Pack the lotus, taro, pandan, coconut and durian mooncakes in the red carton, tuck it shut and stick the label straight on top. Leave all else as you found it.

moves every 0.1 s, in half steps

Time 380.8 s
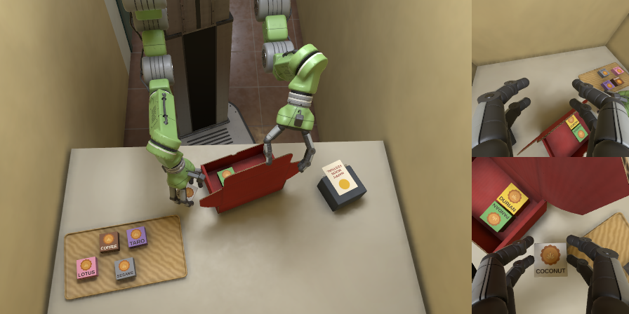C564 R477792361523596481457493410051t518467646i518534647m482535647r482465647e448749445 L540726356484564425402500521068t518542647i518458647m482458647r482542647e543742455

R577456545496538505500m500494499
R577460545496538502500m500493499r500507499
R580466545496538499500
R583472544494540495500m500493498
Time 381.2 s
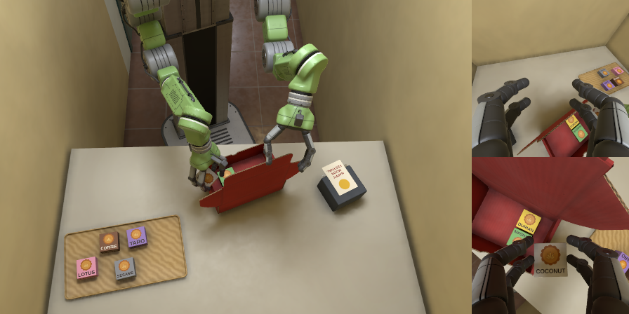C564 R493784369515595473435489425051t518467646i518534647m482535647r482465647e450747452 L540726356484564425402500521068t518542647i518458647m482458647r482542647e543742455

R586484547495538491500e506498515
R589496549494536488500m500493498r500508498e504504514
R591512553493536486500e504506514
R589520552493534484500m500492499r500509498e503508513
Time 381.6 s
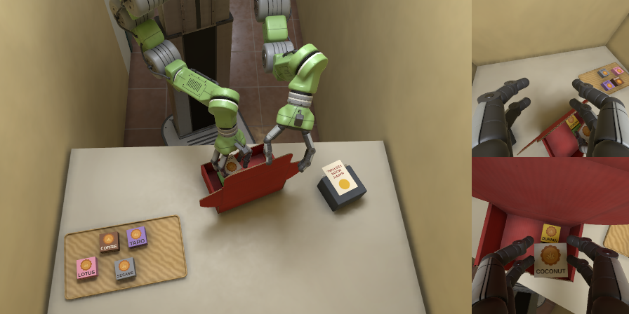C564 R511783379514592464417491446051t518467646i518534647m482535646r482465646e451747455 L540726356484564425402500521068t518542647i518458647m482458647r482542647e543742455

R582530551494530482500e502512510 Le500498497
R571532545494526482500
R553528536494520485500m500491499
R537522525496512489500r500509499
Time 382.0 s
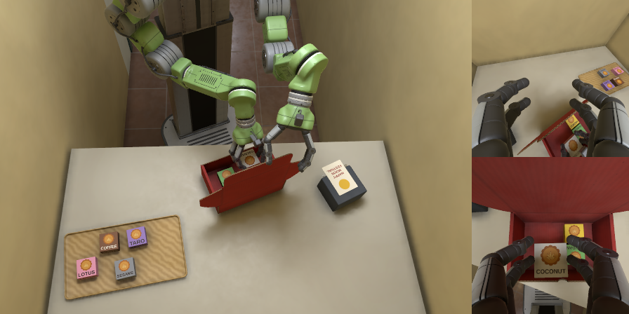C564 R525789387517589457408499461051t518467646i518534647m482535646r482465646e452749457 L540726356484564425402500521068t518542647i518458647m482458647r482542647e543742455

R518512512498506493500
Rm500490499
hold
R499500502r500510499
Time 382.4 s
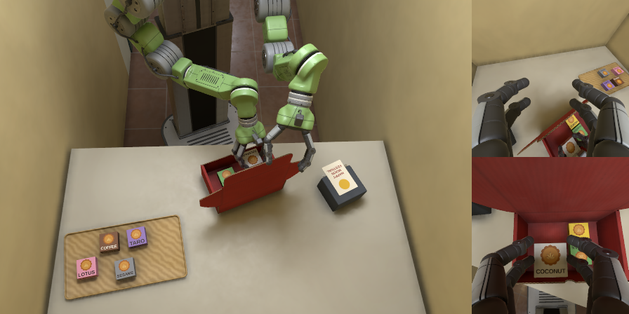C564 R526790388518588456407500462051t518467646i518534647m482535647r482465647e452750457 L540726356484564425402500521068t518542647i518458647m482458647r482542647e543742455

hold
Rm500490499
hold
Rr500511498
Rm500489498
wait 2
R499522502
R497542500
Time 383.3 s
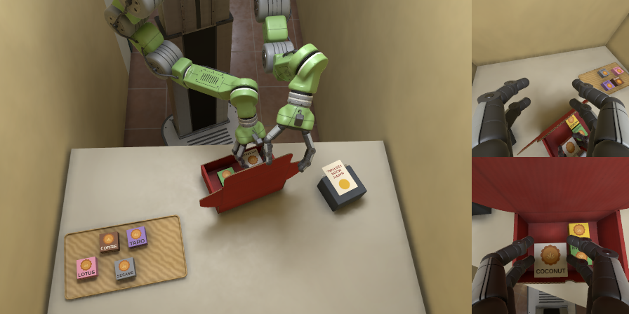C564 R526791388518588457407500462051t518467646i518534647m482535647r482465647e452750457 L540726356484564425402500521068t518542647i518458647m482458647r482542647e543742455

R497560500m500488498r500512498
R499564502
R499566502
R499562502
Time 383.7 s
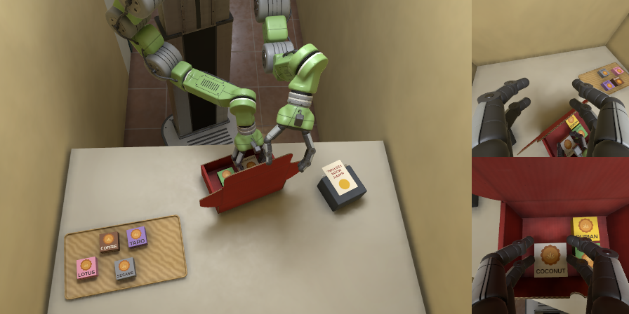C564 R526804387518588457407500462051t518467646i518534647m482535647r482465647e451753458 L540726356484564425402500521068t518542647i518458647m482458647r482542647e543742455

R493552499m500488497
R486540499
R479520494
R472508490t500497500i500503500m500491498r500510498
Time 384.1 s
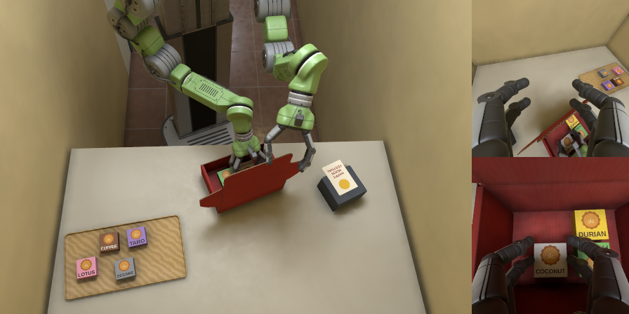C564 R524812387518588457407500462051t518467646i518534647m482534646r482465647e450755458 L540726356483564425402500521068t518542647i518458647m482458647r482542647e543742455

R470500489t500494500i500506500m500494498r500506498
R471500492m500496499r500505498
R483500496m500496499r500505498
Rm500497499r500504499
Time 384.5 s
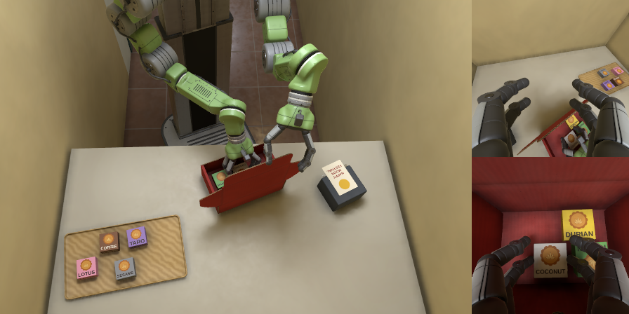C564 R519812385518588457407500462061t518461646i518539647m482535646r482465646e447755460 L540726356483564425402500521068t518542647i518458647m482458647r482542647e543742455

Rm500498500r500503500
Rm500499500
Rm500499500r500502500
Rm500500501r500501500
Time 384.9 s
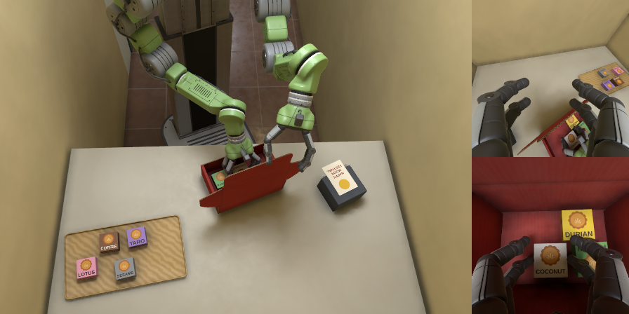C564 R519812385518588457407500462063t518461646i518539647m482535646r482464646e447755460 L540726356484564425402500521068t518542647i518458647m482458647r482542647e543742455

R500500500m500501500
R498496499m500501500r500500501
R499492502m500502500r500499500
R499476502m500502500
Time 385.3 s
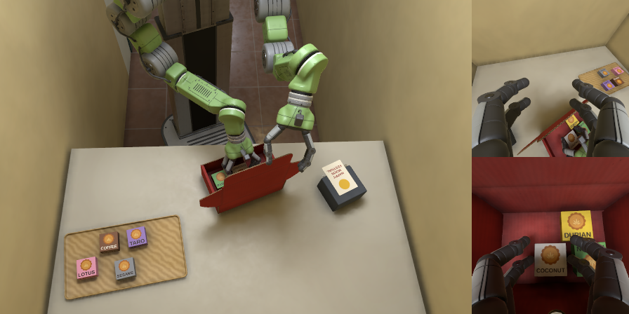C564 R518811384518588457407500462063t518461646i518539647m482537646r482464647e447754460 L540726356484564425402500521068t518542647i518458647m482458647r482542647e543742455

R499458502t500498500i500502500m500504500r500496500
R494434498499502502500t500497500m500505500r500495500
R484420495498502506500i500502500r500495500
R459422484497504513500
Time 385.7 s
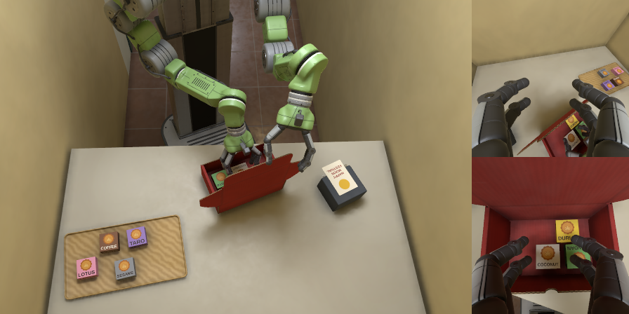C564 R517798384517588456407499463067t518458646i518541647m482541646r482460646e447752460 L540726356483564425402500521068t518542647i518458647m482458647r482542647e543742455

R432436473496506520500i500501500
R414456460493508525500
R406476454491508526500
R401492450491508526500
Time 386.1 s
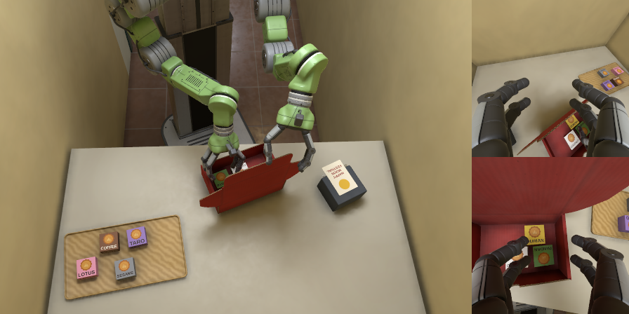C564 R498788375499587451407481468068t518458646i518542647m482542646r482458646e447749460 L540726356483564425402500521068t518542647i518458647m482458647r482542647e543742455

R401500447491508526500
R403506444493506525500
R406510441494504521500
R411510435495500516500
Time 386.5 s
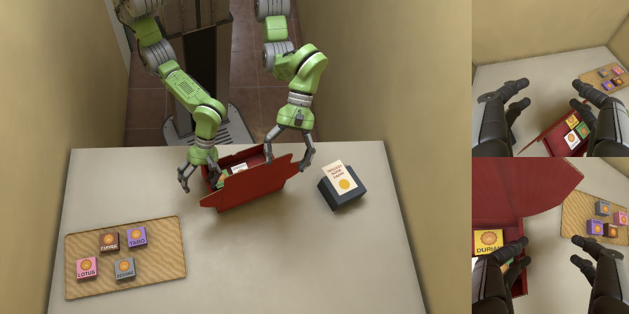C564 R478789363484584448410466472068t518458646i518542647m482542646r482458646e447750460 L540726356483564425402500521068t518542647i518458647m482458647r482542647e543742455

R413510429494498511500
R417510425493496505500
R420510421494494498500
R417510422492492488500
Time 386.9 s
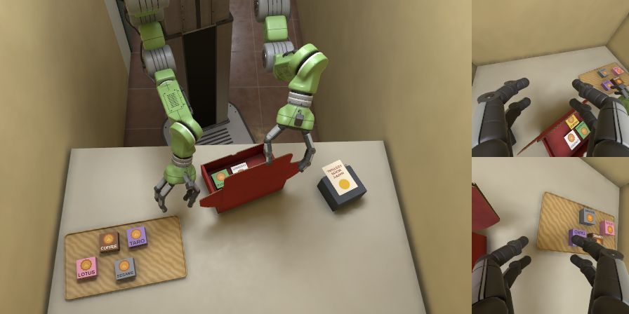C564 R462790348485582445412464470068t518458646i518542647m482542646r482458646e448751456 L540726356483564425402500521068t518542647i518458647m482458647r482542647e543742455

R416510426489492478500
R414510440486496470500
R416510454483500468500
R418510467481502466500
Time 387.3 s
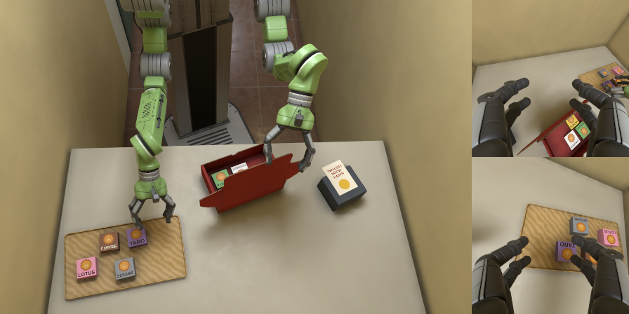C564 R445792336503578437407480471068t518458646i518542647m482542646r482458646e446753452 L540726356483564425402500521068t518542647i518458647m482458647r482542647e543742455

R425510475481504466500
R434510482483506470500
R444514490485506475500
R460516496488504480500
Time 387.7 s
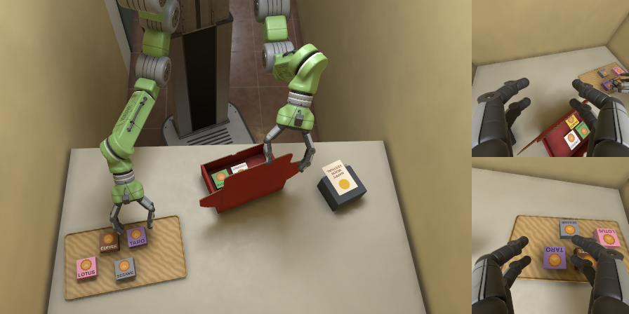C564 R433794332516568429403497475068t518458646i518542647m482542646r482458646e444755451 L540726356483564425402500521068t518542647i518458647m482458647r482542647e543742455

R473518498493504486500
R487512500497502495500
R496506502
hold
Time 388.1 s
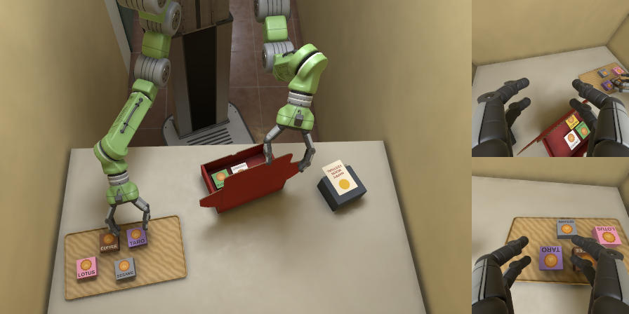C564 R430796332518566427403500476068t518458646i518542647m482542646r482458646e443755451 L540726356484564425402500521068t518542647i518458647m482458647r482542647e543742455

hold
hold
R501514496
R503530490
R504542485
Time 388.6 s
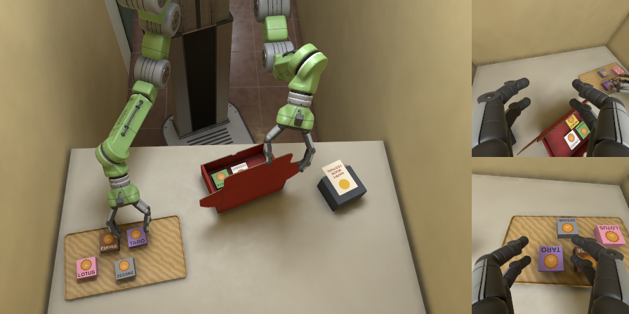C564 R430799331518566427403500476068t518458646i518542647m482542646r482458646e443756450 L540726356484564425402500521068t518542647i518458647m482458647r482542647e543742455

R504546485t500503500i500497500m500497500r500503500
R503546487t500505500i500495500m500495500r500505500
R502542494t500505500
R501536496t500505500i500495500m500495500r500505500
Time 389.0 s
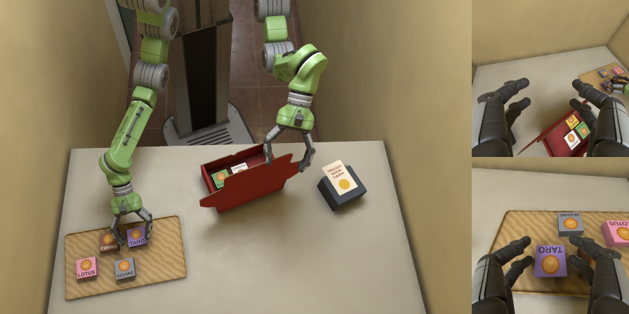C564 R431809328518566427403500476059t518463646i518538647m482538646r482462646e442757447 L540726356484564425402500521068t518542647i518458647m482458647r482542647e543742455

R501530498t500501500i500499500m500499500r500501500
R501518498t500504500i500494500m500494500r500506500
R500510503t500507499i500489498m500489498r500511498
R499504502t500510499i500486498m500485498r500515498
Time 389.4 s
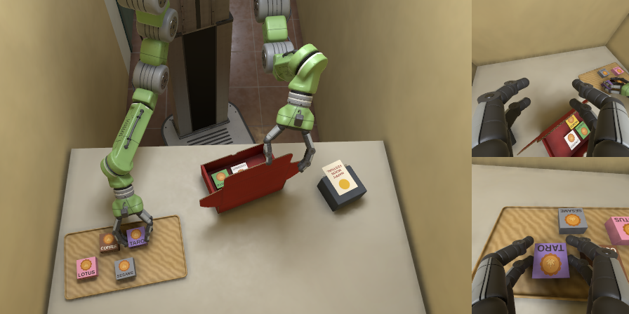C564 R431812327518566427403500476050t518467646i518532646m482535646r482465646e442758446 L540726356484564425402500521068t518542647i518458647m482458647r482542647e543742455

R500504503i500489498
R500504503t500496501i500506502m500499501r500501501
R500502503i500510502
R499488502t500494501m500498500r500502500
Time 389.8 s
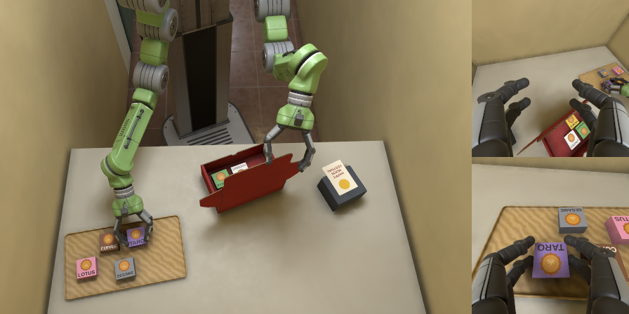C564 R431812327518566427403500476048t518467647i518531647m482536647r482464647e442758446 L540726356484564425402500521068t518542647i518458647m482458647r482542647e543742455

R502466501i500504500
R509446502499502507500m500496500
R521442506500504516500
R535458511500504526500r500504500
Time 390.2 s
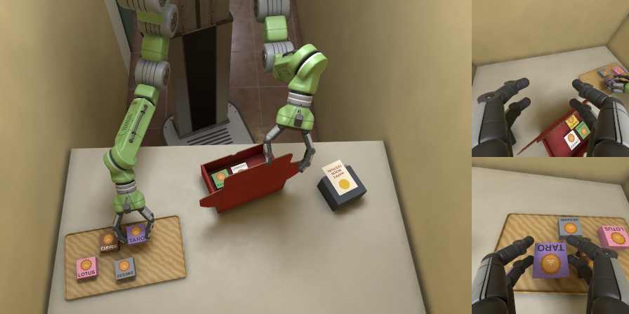C564 R434802328512567427403493478051t518467647i518533647m482536647r482464647e443756448 L540726356484564425402500521068t518542647i518458647m482458647r482542647e543742455

R547482515499506533500m500495499r500504499
R556502520499506536500r500505499
R565510528501506537500
R575510541501506534500m500495499
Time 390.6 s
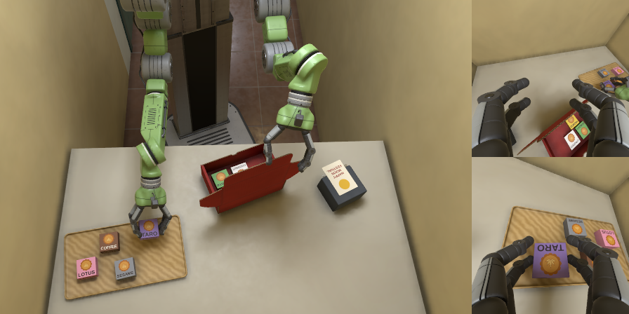C564 R443802331494568427406472481051t518467647i518533647m482535647r482465647e446756454 L540726356484564425402500521068t518542647i518458647m482458647r482542647e543742455

R584504555501508527500r500506499
R582490567501506514500m500494499
R577476573502504501500
R572468577503502490500r500507499
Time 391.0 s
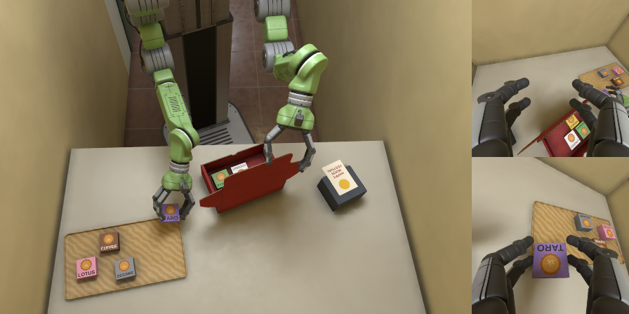C564 R462799346483568428409462485051t518467647i518533647m482535647r482465647e446756462 L540726356484564425402500521068t518542647i518458647m482458647r482542647e543742455

R569464577504502483500
R569462574503498477500m500494498
R571462574503496474500m500493498r500508499
R575462569504496473500
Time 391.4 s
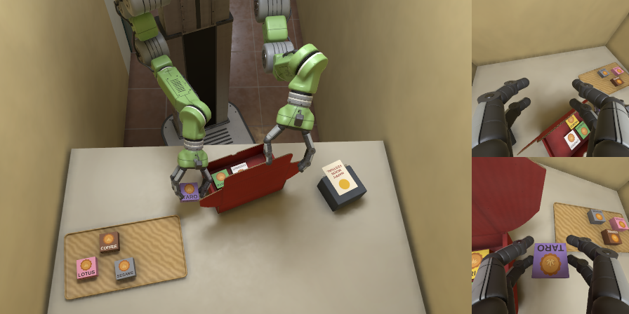C564 R477791361495570429404477483051t518467647i518533647m482535646r482465647e441753470 L540726356483564425402500521068t518542647i518458647m482458647r482542647e543742455

R581466566504494473500m500493499
R587472558503492474500r500509499
R593482553501490477500
R600490545498488480500
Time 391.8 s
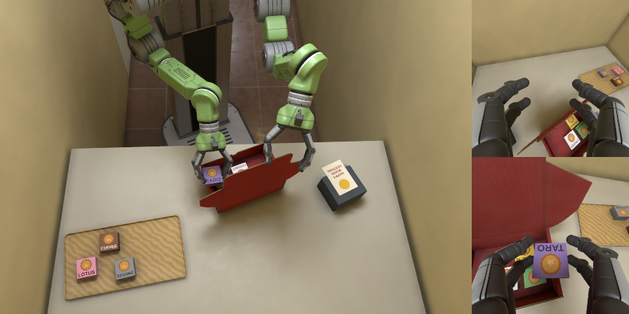C564 R495786372511570430403493478051t518467647i518533647m482535646r482465647e436751472 L540726356484564425402500521068t518542647i518458647m482458647r482542647e543742455

R603498538498486483500m500492499r500509499
R605506529497484487500
R606512522498484490500r500510499
R598516516498486493500m500491499
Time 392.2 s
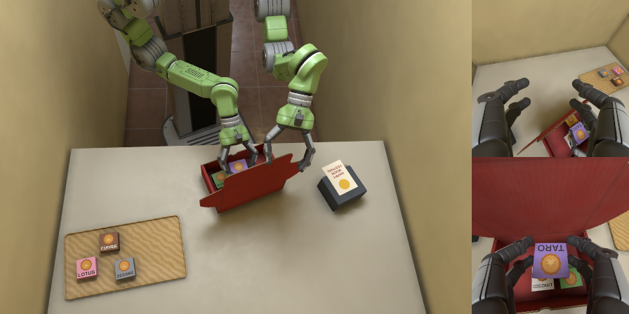C564 R515786377522568429405499470051t518467647i518533647m482535646r482465647e439753466 L540726356484564425402500521068t518542647i518458647m482458647r482542647e543742455

R585516510498488496500r500510498
R565514506497490497500
R543510504497492497500m500490499
R520508504
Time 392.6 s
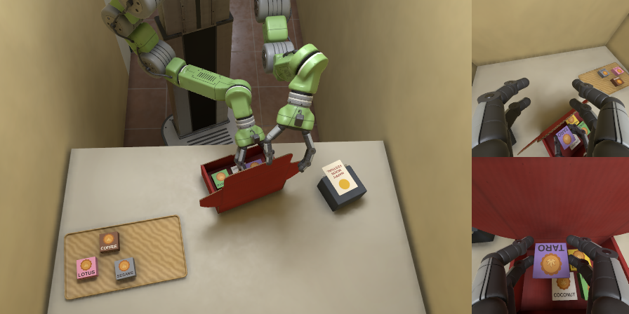C564 R529789378528565430407500463051t518467647i518533647m482535647r482466647e445754461 L540726356484564425402500521068t518542647i518458647m482458647r482542647e543742455

R506504502m500489499
R500500500500498500500
Rr500510498
Rm500489499
Rm500488499
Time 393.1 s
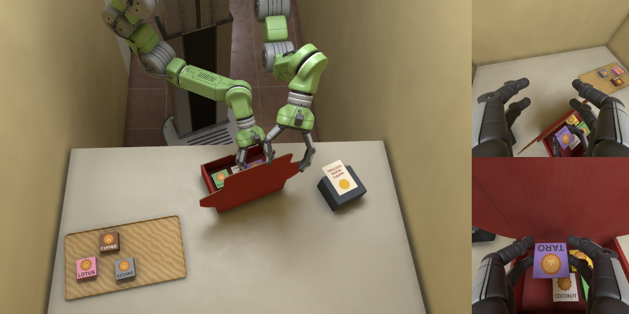C564 R530789378529565430407500462051t518467647i518533647m482535647r482466647e446754461 L540726356484564425402500521068t518542647i518458647m482458647r482542647e543742455

R499504502m500488498
R503516497
R506532489
R507548482m500488498r500511498
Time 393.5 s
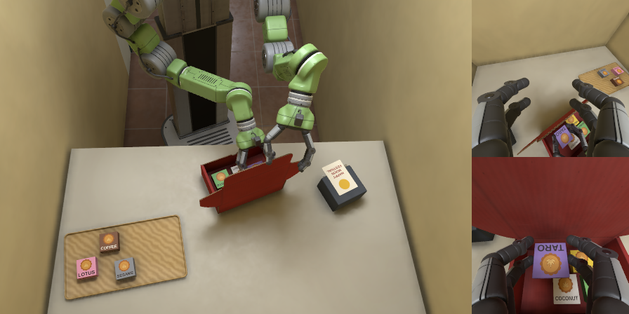C564 R530792377529565430407500462051t518467647i518533647m482534647r482465647e446755461 L540726356484564425402500521068t518542647i518458647m482458647r482542647e543742455

R505558484
R503560490500498500500m500488497
R501556496
R500556500r500512498
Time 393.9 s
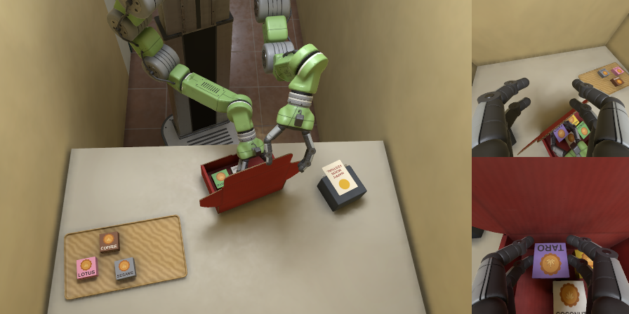C564 R531804374529566430408500461051t518467647i518533647m482534647r482465647e448757459 L540726356484564425402500521068t518542647i518458647m482458647r482542647e543742455

R499552502
R491540498
R484524495m500487498
R475510493
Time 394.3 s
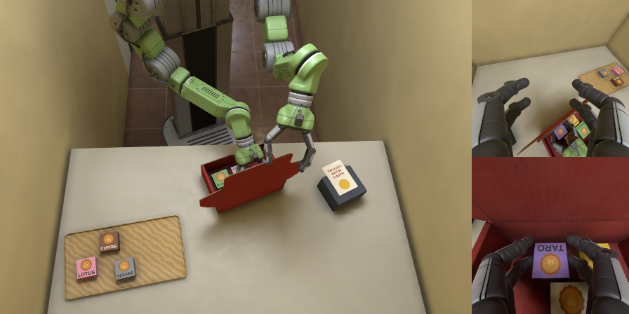C564 R530812374529566430408500461051t518467647i518533647m482534647r482465647e448759459 L540726356484564425402500521068t518542647i518458647m482458647r482542647e543742455

R472504493t500497500i500503500m500490498r500510498
R471502492t500494500i500506500m500495498r500506498
R475502490m500496498
R482502493m500497499r500505499
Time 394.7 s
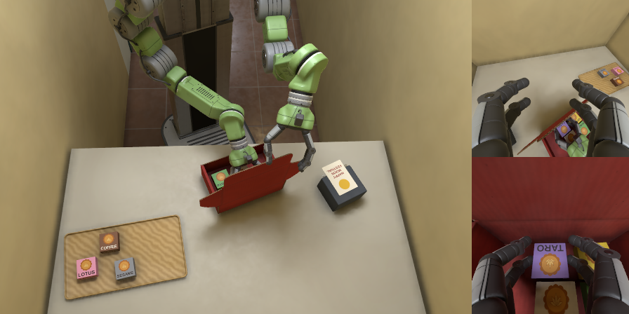C564 R525812372529566430408500461060t518462647i518538647m482534646r482464646e446758461 L540726356483564425402500521068t518542647i518458647m482458647r482542647e543742455

Rm500498499
Rm500498500r500504500
Rm500499500r500503499
Rm500500501r500503500
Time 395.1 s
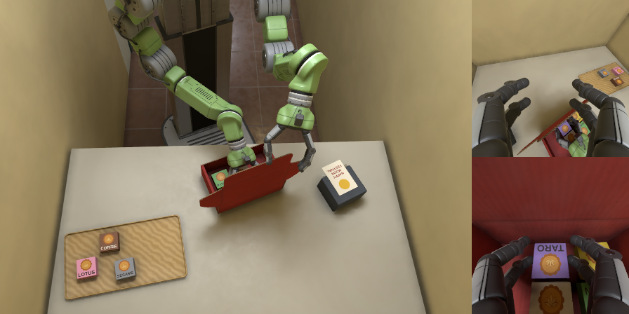C564 R524812371529566430408500461062t518461647i518539647m482535646r482464646e445758461 L540726356483564425402500521068t518542647i518458647m482458647r482542647e543742455

Rm500501501r500502500
R500500500m500501500r500501500
R500496500m500502500
R499488502m500502500r500500499
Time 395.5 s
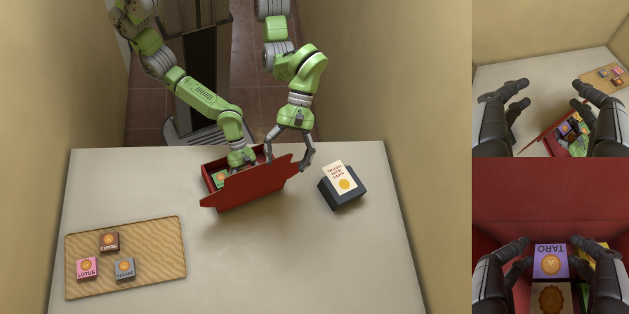C564 R524811371529566430408500461062t518461647i518539647m482537646r482464646e446758461 L540726356483564425402500521068t518542647i518458647m482458647r482542647e543742455

R499470502m500502500r500499500
R497450503t500498500i500502500m500504500r500497500
R489424501503502503500t500497500i500503500m500504500r500494501e495492503 Le500496500
R472410503508502509500
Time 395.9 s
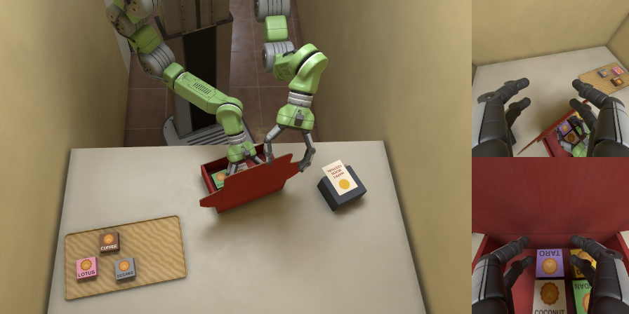C564 R522799371528567431408499462066t518459647i518541647m482540647r482461646e444757462 L540726356483564425402500521068t518542647i518458647m482458647r482542647e543742455

R443420503517504517500m500502500
R416442501524506525500
R399468495526508529500
R389486487524508530500
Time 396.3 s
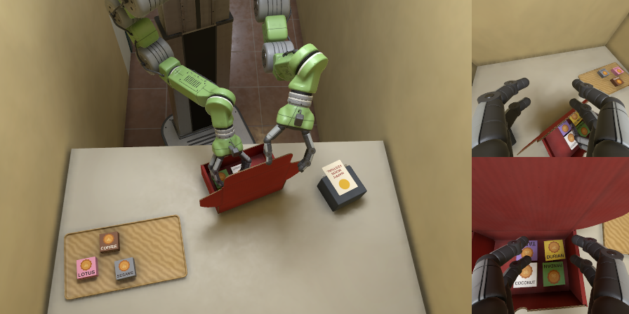C564 R505789371514580442407490464068t518458647i518542647m482542646r482459647e444752463 L540726356483564425402500521068t518542647i518458647m482458647r482542647e543742455

R387500480524510530500
R386506472521510528500
R388508460518512525500
R391506450514512521500
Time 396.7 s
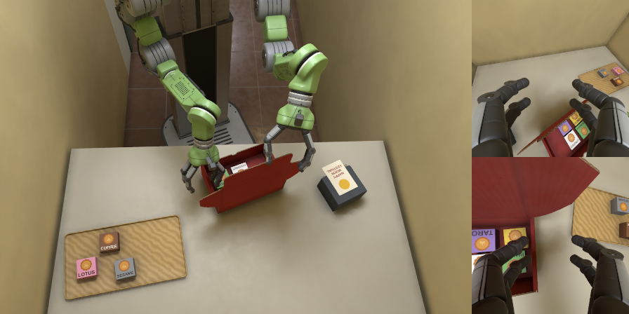C564 R482790365495588454408478468068t518458647i518542647m482542646r482459647e446750460 L540726356483564425402500521068t518542647i518458647m482458647r482542647e543742455

R396506441509512518500
R398504435504512514500
R401504432500512510500
R403502429496510507500
